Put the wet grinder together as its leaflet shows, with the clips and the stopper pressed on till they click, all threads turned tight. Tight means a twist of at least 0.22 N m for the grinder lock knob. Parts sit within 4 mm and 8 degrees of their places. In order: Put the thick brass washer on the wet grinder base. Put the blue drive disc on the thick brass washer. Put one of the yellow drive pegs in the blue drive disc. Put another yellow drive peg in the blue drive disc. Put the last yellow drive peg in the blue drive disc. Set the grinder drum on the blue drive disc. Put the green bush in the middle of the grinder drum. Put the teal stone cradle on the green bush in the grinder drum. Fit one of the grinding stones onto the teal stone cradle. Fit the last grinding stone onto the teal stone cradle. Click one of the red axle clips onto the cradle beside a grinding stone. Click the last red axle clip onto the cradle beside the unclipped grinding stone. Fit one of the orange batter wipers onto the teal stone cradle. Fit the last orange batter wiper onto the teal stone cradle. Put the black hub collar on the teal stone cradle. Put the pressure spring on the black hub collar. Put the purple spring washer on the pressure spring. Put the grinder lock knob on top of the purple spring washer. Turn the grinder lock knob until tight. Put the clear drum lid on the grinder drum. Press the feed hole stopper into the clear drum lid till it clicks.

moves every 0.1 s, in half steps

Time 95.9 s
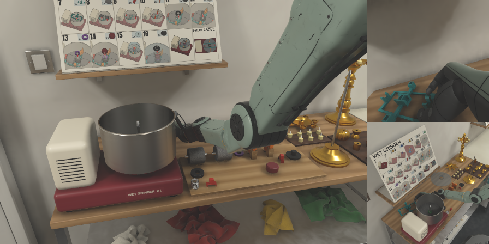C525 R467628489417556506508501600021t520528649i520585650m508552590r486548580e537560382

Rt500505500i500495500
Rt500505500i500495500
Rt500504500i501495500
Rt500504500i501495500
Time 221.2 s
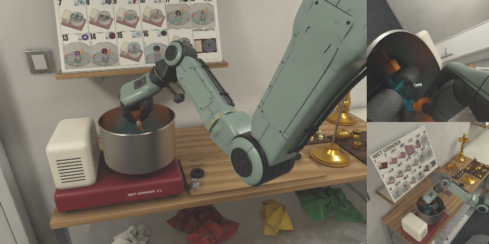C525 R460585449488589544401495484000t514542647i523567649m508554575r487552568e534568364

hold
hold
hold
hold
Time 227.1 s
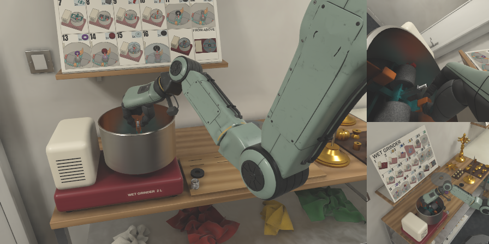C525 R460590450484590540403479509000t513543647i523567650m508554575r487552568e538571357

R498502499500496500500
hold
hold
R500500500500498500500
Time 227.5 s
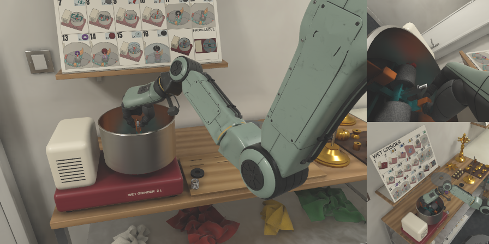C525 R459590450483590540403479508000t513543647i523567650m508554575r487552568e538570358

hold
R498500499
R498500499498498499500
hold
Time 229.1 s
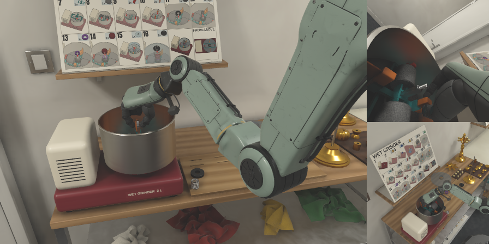C525 R459590450483590539402479506004t513539647i523570650m508554576r487552568e538570358

Rt505493501i498510500m500500505r500499506
Rt505496501i498506500m500499506r500499506
R500496500t503499501i499502501m500499505r500499507
R500480500m500500503r500499506
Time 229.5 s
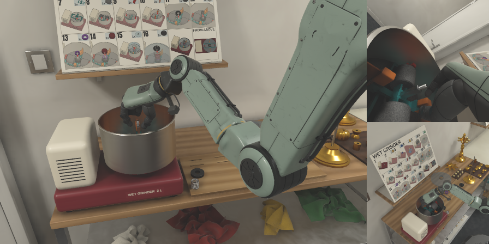C525 R459589449483590539402479506013t519534648i521578650m508552582r487550576e538570358

R501462498m500498505r500498505
R502458492498506499500t501501500m500498505
R506460485498512499500m500499504
R508464475498518496500m500501502
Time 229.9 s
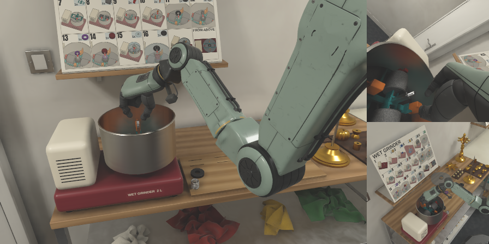C525 R461580447486591540403480513011t519534648i521578650m508551588r487548580e537570359

R512468465495524497500m500501502
R515470460495528497500m499501502
R515470463495528497500
R513474470495522497500
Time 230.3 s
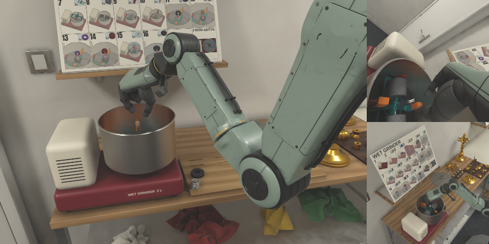C525 R464573439496593538407482533011t519535648i521578650m508552589r487548580e538571353

R509484482497514498500
R503492490498508499500
hold
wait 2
Rt500499501i500502501m500500501
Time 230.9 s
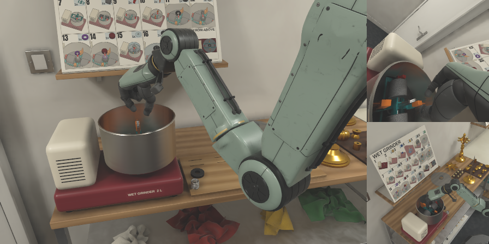C525 R465572437499593537409484538011t519535648i521578650m508552590r487548580e537572352

Rt500489502i500514502m500501513
Rt500472503i501529502m499514538
Rt500462500i505537499m498549554
Rt500465497i509531497m499563544
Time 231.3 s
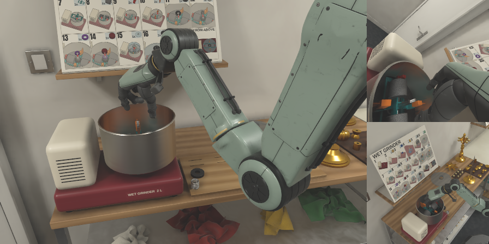C525 R465572437499593537409484538060t519508652i522607653m506568631r487548580e537572352

Rt500479496i508518497m502551519
Rm502530502
Rm502514499
hold
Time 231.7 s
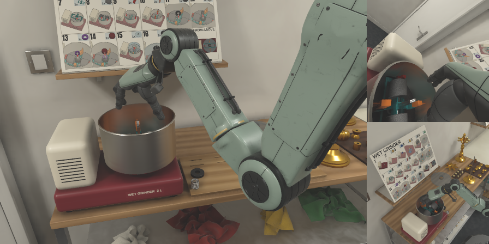C525 R465572437499593537409484538115t519488648i530623650m508624650r487548580e537572352

R498500503500504500500t500504501i500498500m500492500
R498500508497512501500t500508501i500494500m500487500
R500500512494522499500t500511501i501492500m500488500
R502500513494530499500t500511500i501492499m500491500
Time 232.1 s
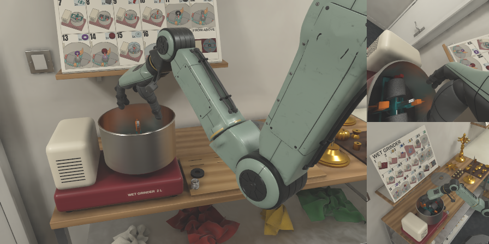C525 R465572438502594534413485547100t519496649i530616651m508613650r487548580e536571353

R501502510494534499500t500510500i500492499m500491500
R502502504493534500500t500510500i500491500m500490501
R505500499493534500500t500510500i500490500m500495500
R507502497493534500500t500503500i500495500m500495500
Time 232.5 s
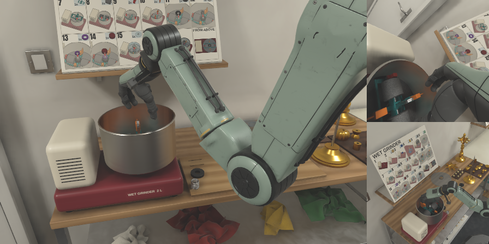C525 R466572439510596527428488569076t519509649i531604650m508603650r487548580e532570354

R509504496493534500500t500503500i500496500m500496500
R510506494493534500500t500503500i500496500
R510508494493534500500
R512514496495534501500i500499500m500498500
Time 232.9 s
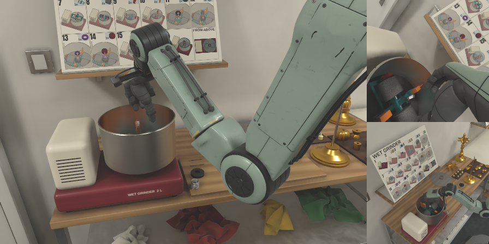C525 R469574438516597518449492586067t519512649i531599650m508599650r487548580e529569355

R514528499493534503500t500509500i500496500m500495499r500501497
R519544504493532503500t500501500i500499500m500500499r500501500
R522562506493530503500i500501500m500502500r500500501
R519580507496524502500i500502500
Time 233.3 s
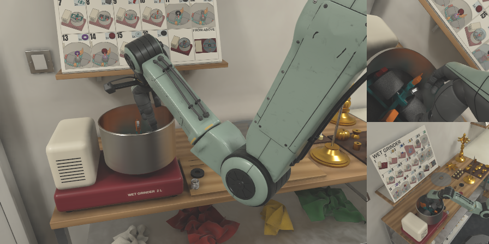C525 R473584438516598509473496596063t519516649i531598650m508597649r487549579e530570353

R515580506499516502500
R506564501
R500538500
R500516500
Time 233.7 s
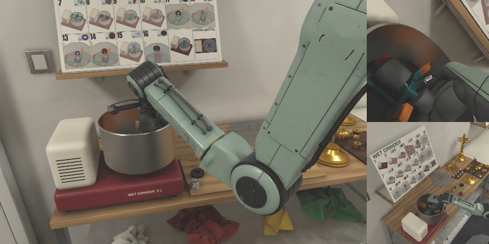C525 R474598439516598507480496598065t519514649i531599650m508598650r487548580e533571350

hold
R500498500
Rt500504500i500497500m500497500
Rt500505500i500495500m500495500
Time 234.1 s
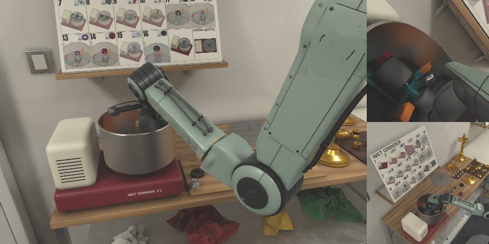C525 R475598439516598507480496598062t519516649i531597650m508597650r487548580e534571350

Rt500505500m500495500
Rt500504500i500495500m500495500
Rt500504500i500495500m500495500
Rt500499500i500494500m501500500
Rt500506499i500497499m500497499r500500499
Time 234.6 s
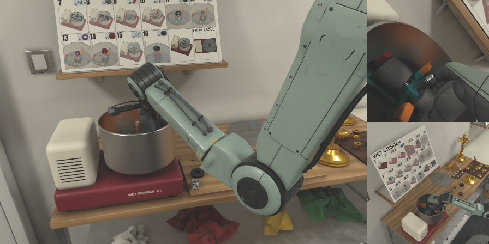C525 R475598439516598507480496598055t519518649i531591650m508593650r487548580e534571350

Rt501519497i499492499m500492498r500500497
Rt502531493i499487497m499486496r500500496
Rt503532492i498485497m499485496r500500496
Rt503533493i498483497m499483496r500500497
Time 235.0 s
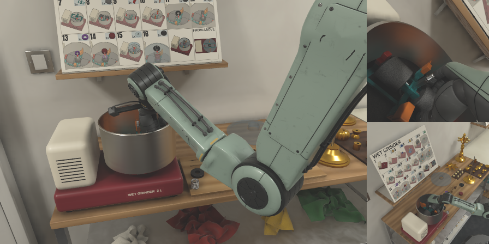C525 R475598439516598507480496598051t519521648i530591650m508592650r487548575e534572349

R500496500r500500497
Ri499483497r500500497
R503496502t503532492r500501497
R506496501r500501497
